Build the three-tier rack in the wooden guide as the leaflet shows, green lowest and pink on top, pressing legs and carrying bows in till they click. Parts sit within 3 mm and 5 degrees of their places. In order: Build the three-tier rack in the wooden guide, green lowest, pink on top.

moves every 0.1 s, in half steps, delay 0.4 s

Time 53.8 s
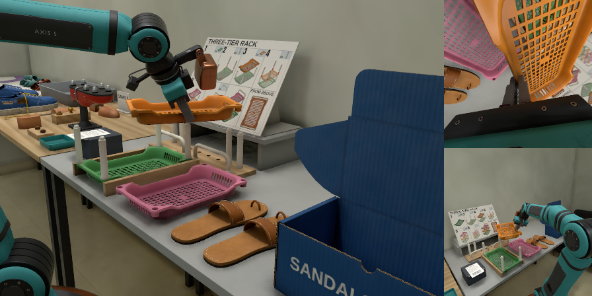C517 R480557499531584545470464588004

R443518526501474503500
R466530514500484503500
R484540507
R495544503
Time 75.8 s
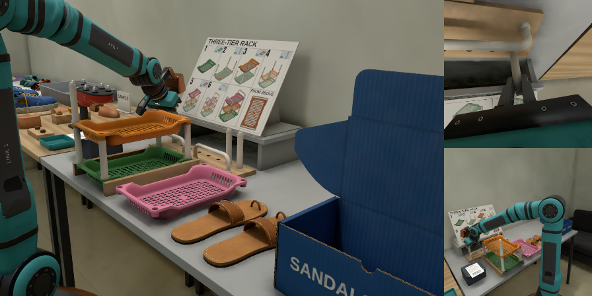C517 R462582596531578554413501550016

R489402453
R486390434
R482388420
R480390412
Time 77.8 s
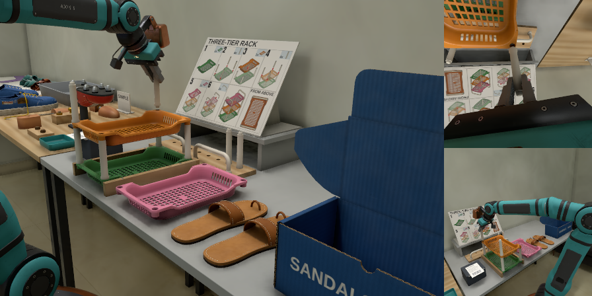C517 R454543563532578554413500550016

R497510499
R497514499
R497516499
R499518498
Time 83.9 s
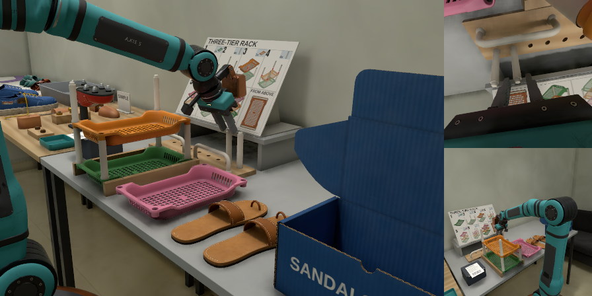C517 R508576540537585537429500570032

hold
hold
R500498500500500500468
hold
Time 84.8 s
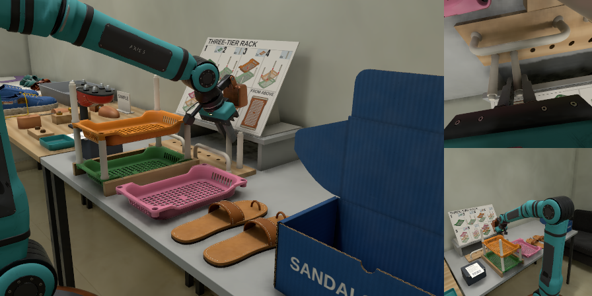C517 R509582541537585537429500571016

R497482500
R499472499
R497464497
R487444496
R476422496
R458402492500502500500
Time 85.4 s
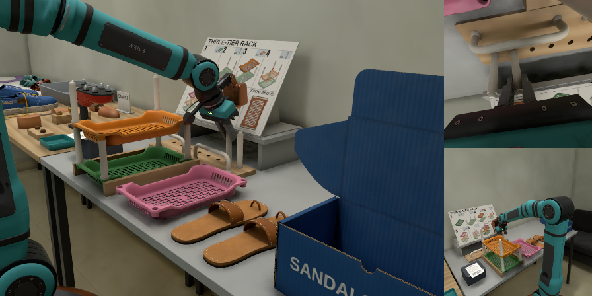C517 R509581541537585537429500571016

R443392489
R431386485500504500500
R422390482
R418398481500504500500
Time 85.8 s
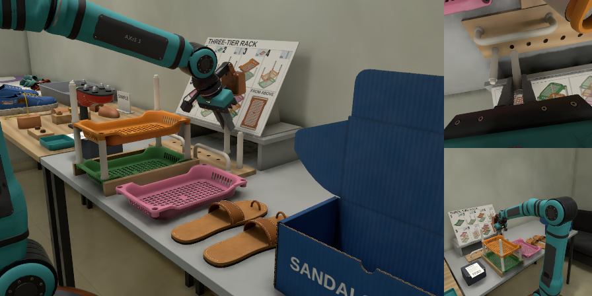C517 R507572541537585537429500571016

R418410479500504500500
R420428479
R429448479500502500500
R443476482500502500500
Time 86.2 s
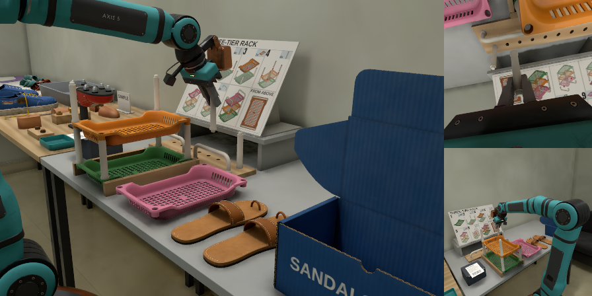C517 R496554538538585536431500572016

R460496484
R474504490
hold
hold
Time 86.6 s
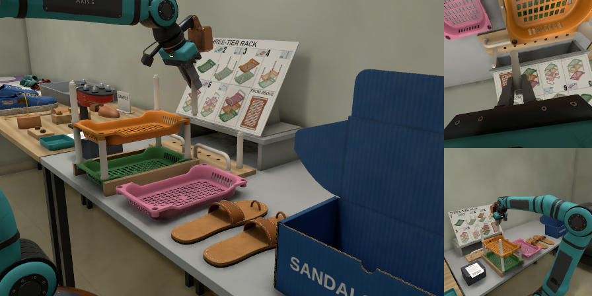C517 R483542535539585535432501573016

hold
hold
hold
hold
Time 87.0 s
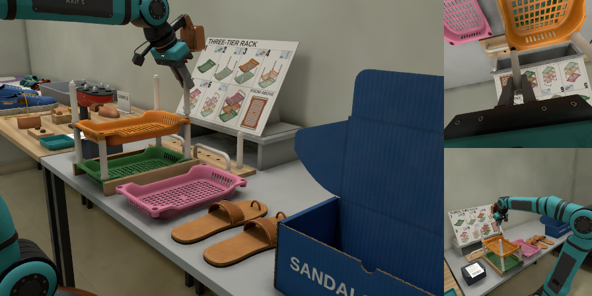C517 R479543534539585535432500574016

R499500499
R499502499
R499508499
R499512499
R499516499
R499516499
R499518499
R499518499
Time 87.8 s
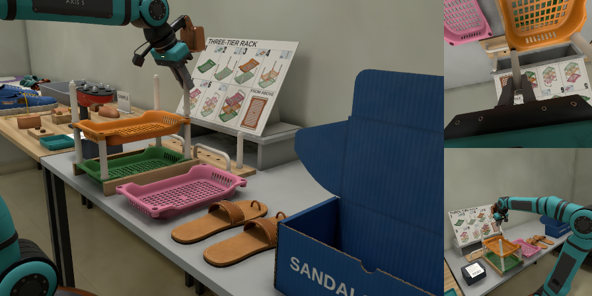C517 R479543534539585535432500574016

R499516499
R499518501
hold
hold
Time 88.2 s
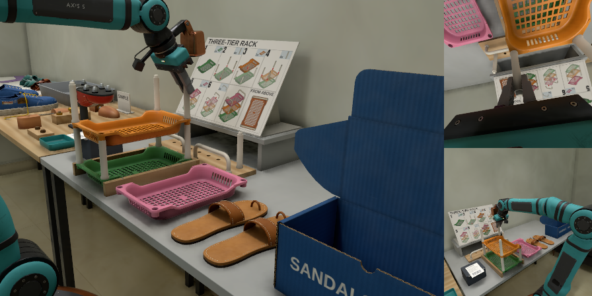C517 R479547534539585535432500574016

R500508500
R501500499500500503500
hold
R500500500
hold
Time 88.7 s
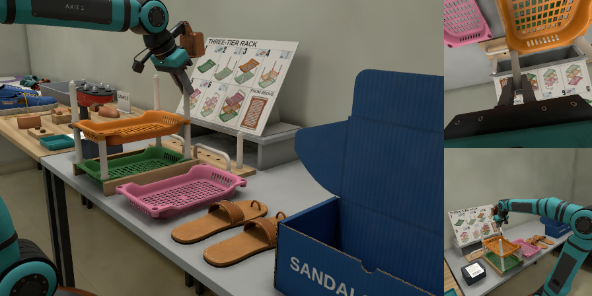C517 R479547533540585536432501574016

hold
R499500499500500500522
hold
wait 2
R497496500
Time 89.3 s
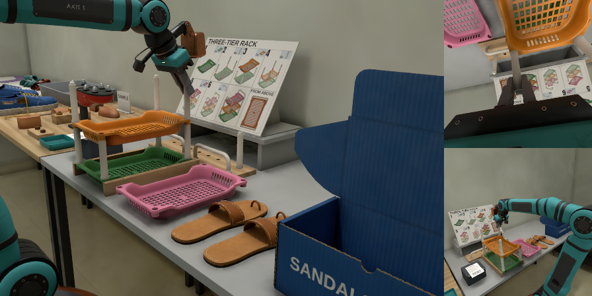C517 R479547533538585536432500574016

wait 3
R497484497
R499472499
R513464512
R535468527501502499500
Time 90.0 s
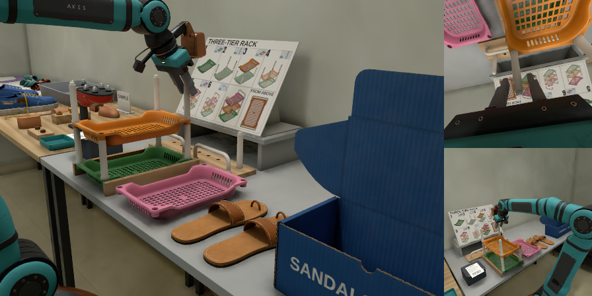C517 R479547534538585535432500574038

R569486528
R596502520503504497497
R616522500504504496500
R622538481504506493500
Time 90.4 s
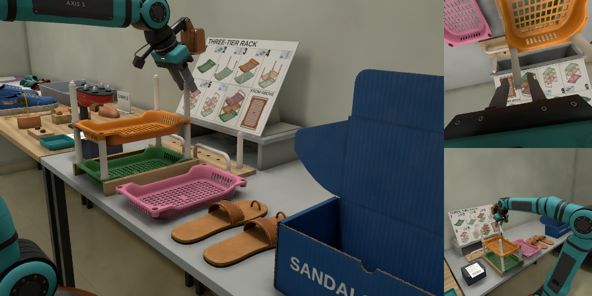C517 R479544534539585536432500574038

R618558466504506493500
R606574460504506493496
R584588461504506493500
R557594467506508492500
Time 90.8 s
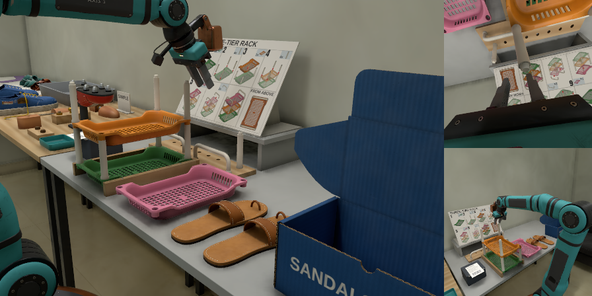C517 R493543538540585536434499575035

R526590478
R505578491504506495500
R495550496501504496500
R494526501
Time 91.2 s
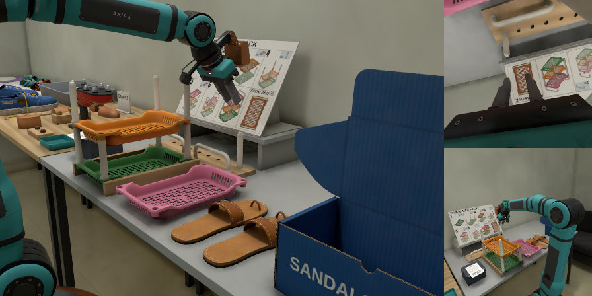C517 R512554532543582537436500577031

hold
hold
R498498499
hold
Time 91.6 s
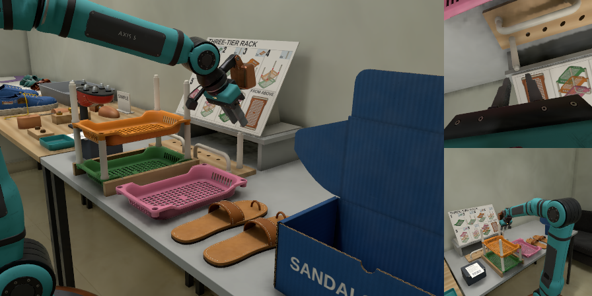C517 R515568530547580537439499579031

hold
R502516501
R505534504
R508552506
R509556507
R508552506
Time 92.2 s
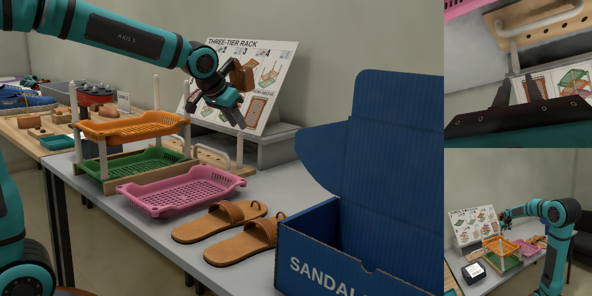C517 R515569530548580537439500579031

R506542505
R503526502
hold
hold
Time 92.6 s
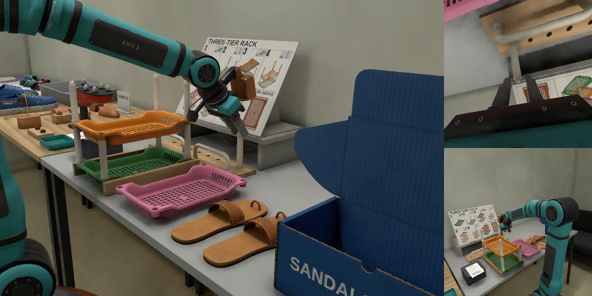C517 R516576531548580537439500579031

hold
R498498499500498500469
hold
hold
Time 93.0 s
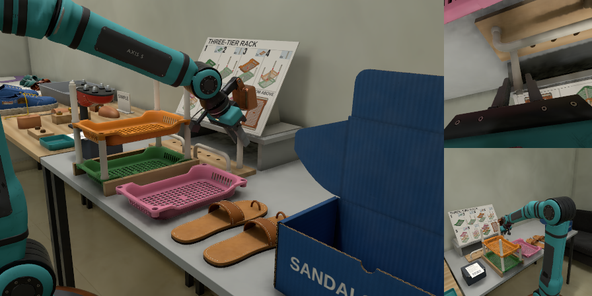C517 R517582532548580537439500579031

hold
hold
hold
R497490500
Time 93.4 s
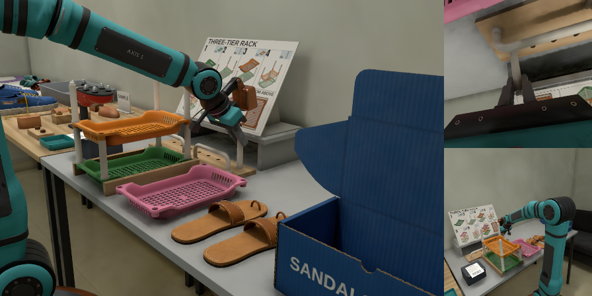C517 R517582532547580537438500579016

R497482500
R498472499
R498464499
R493446492
R486426486
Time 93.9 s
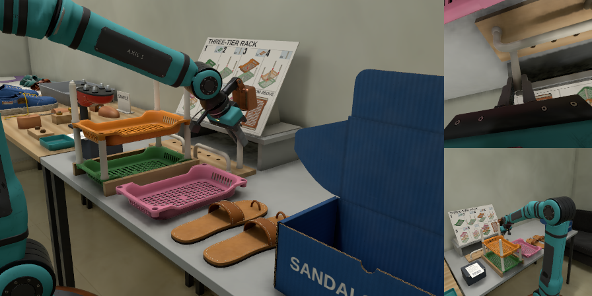C517 R517582532547580537438500579016

R471412472501498498500
R457408461
R440412447500496500500
R423420439500496500500
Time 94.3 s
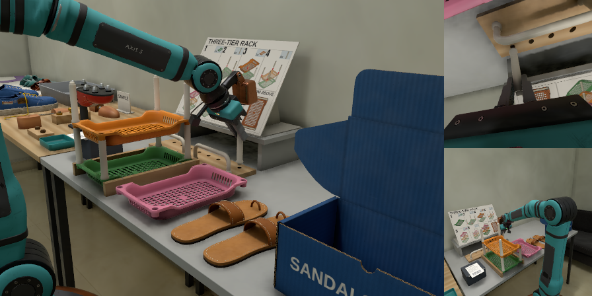C517 R517577532547580537438500579016

R406434435499496502500
R394446431500496500500
R383456434500496500500
R378462437500496500500
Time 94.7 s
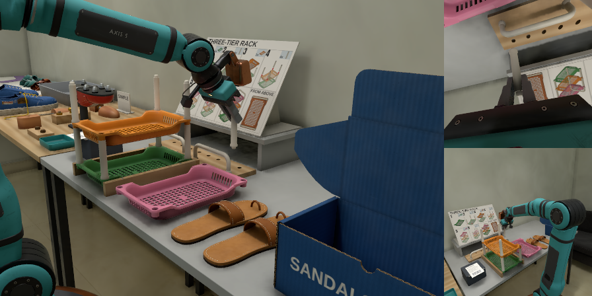C517 R511563526547580538437500578016

R373468443499496502500
R371470445499496502500
R369474447499496502500
R368474448
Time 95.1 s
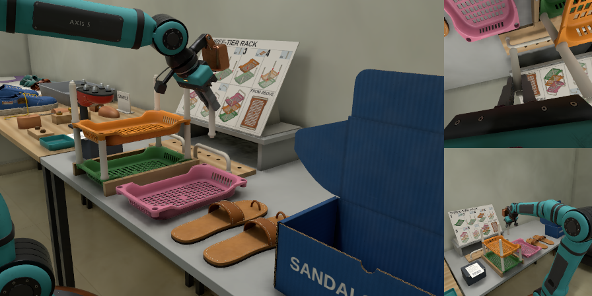C517 R495553515546579539435500576016

R366478449499496501500
R367478451
R370480453499496501500
R375484457
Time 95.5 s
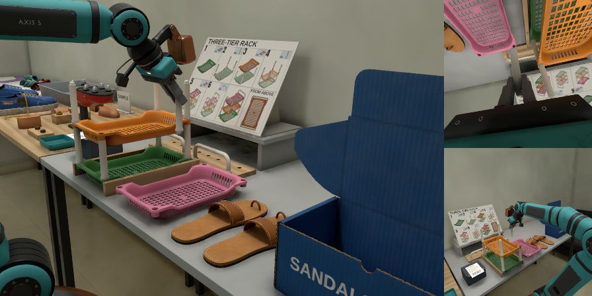C517 R474548506546580540434500575016

R388486463501496501500
R402490467
R426494477
R449496485
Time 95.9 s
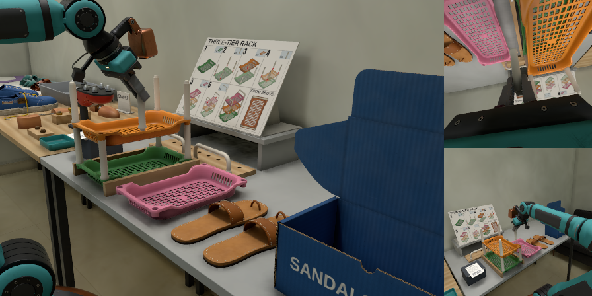C517 R452545498545580540433501574016

R473498494
hold
hold
hold
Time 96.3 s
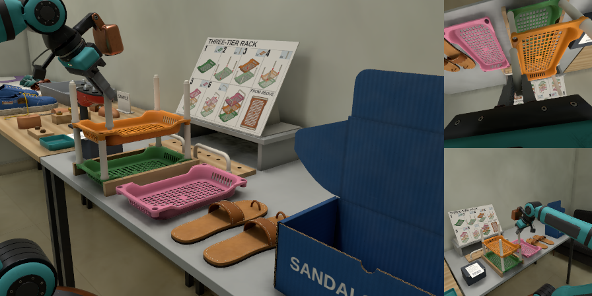C517 R434543492544580541431500573016

hold
hold
hold
hold
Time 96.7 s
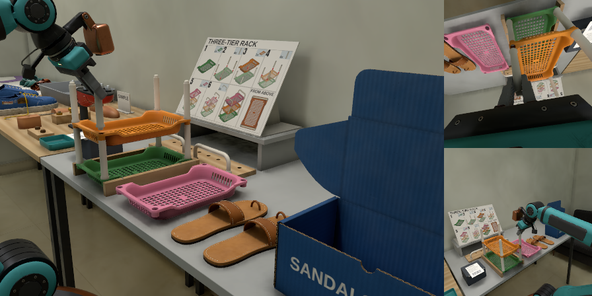C517 R431543491544580541431500573016

hold
R504500504
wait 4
R500502503499500499500
R500506503
R500510503
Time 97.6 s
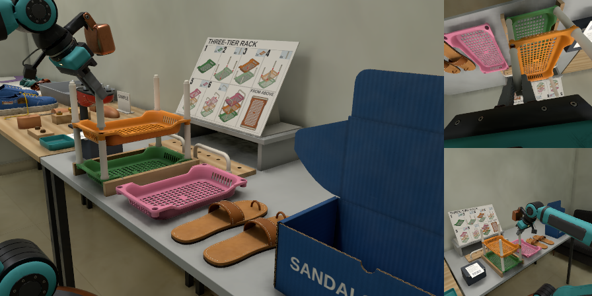C517 R431543491544580542431500573016

R500514503
R500516503
R501518501
R501520501
R503520503
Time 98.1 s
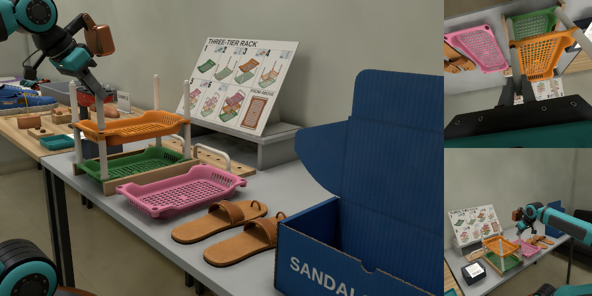C517 R431543491544580541431501573016

R502518504
R503518506
hold
hold
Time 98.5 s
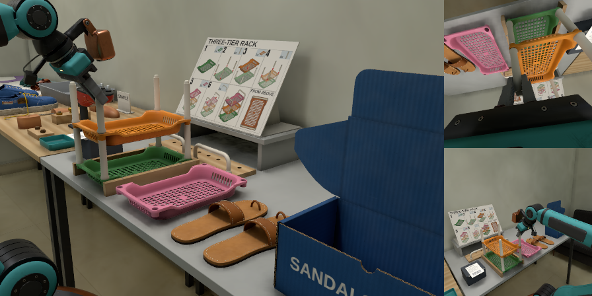C517 R431546491544580541431501573016

R504508504
R503502503
R501500501
R501500501
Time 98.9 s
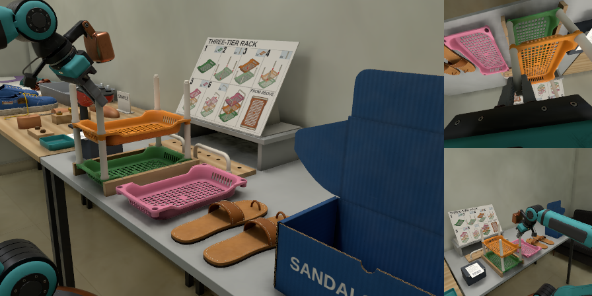C517 R431547491545579541431501573016

hold
hold
hold
R501500501500500500522
hold
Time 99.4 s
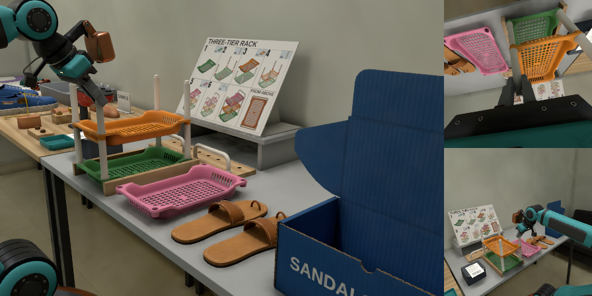C517 R431547491544580541431500573016

hold
hold
hold
hold
R500486500
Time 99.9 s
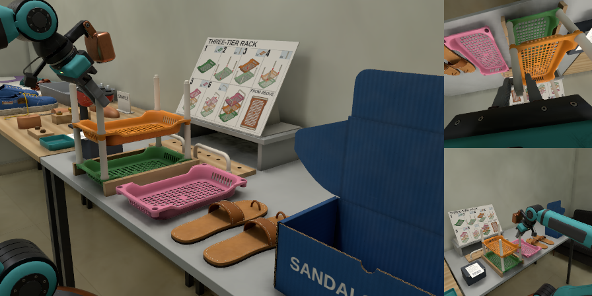C517 R431547491544580541431500573038

R500474500
R510472512499500501500
R526482528497500506500
R555500538496500507500
R579514536496500510500
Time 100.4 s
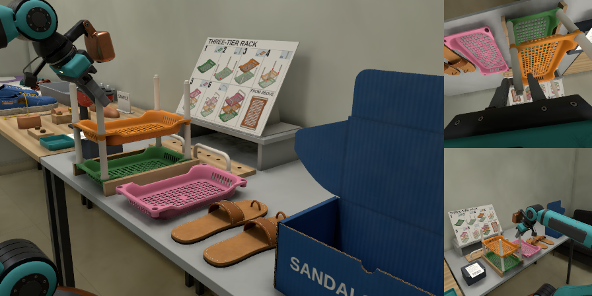C517 R431546491544580541431500573038

R591528520496502510500
R593536503496502510500
R593544486496502507497
R597552473496502507500
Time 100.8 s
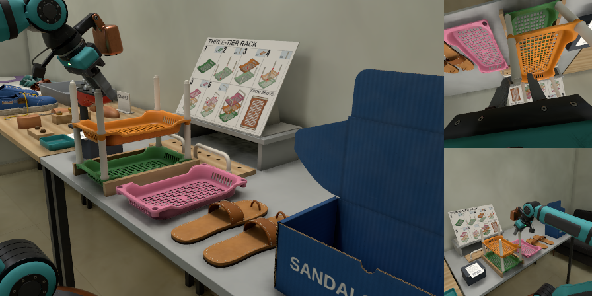C517 R436543495542581540431499573038

R598560463496502507497
R597570449496502510500
R594580440495502509500
R589586430496502507500
